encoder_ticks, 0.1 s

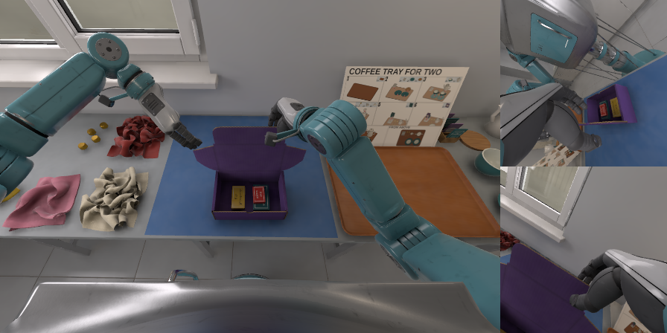R joints 31 16 -37 125 6 -88 48, 479 -62 1050, 24 26 -94, 97 1 25, 30, tips 15 24 124, 21 69 126, 4 70 125. L joints 66 38 -56 79 109 -92 -116, 478 163 1033, 24 -36 -90, 81 59 -2, 57, tips 15 -11 124, 22 -82 125, 4 -82 125. Torso joints 383. Base. Head 0 56. Camera 115 0 1427, 56 0 -83, 0 -100 0
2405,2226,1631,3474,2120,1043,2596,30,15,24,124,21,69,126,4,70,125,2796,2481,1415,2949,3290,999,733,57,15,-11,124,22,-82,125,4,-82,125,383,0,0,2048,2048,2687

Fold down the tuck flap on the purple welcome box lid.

2405,2226,1631,3474,2120,1043,2596,21,15,28,124,21,63,126,4,65,125,2797,2479,1414,2944,3291,994,727,57,15,-10,124,21,-83,125,4,-83,125,383,0,0,2048,2048,2687
